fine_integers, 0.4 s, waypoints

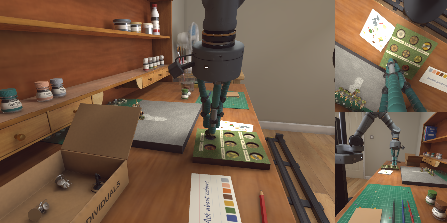R 520 -2 53, 3 -25 -97, -95 31 -11, 13. Base. Camera 489 464 245, 28 -90 -32, -96 -29 -2
51976,-204,5331,17518,-24424,3376,1322,0,0,0

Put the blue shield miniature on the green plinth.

51827,472,4903,17175,-24362,4320,873,-1,-24,1
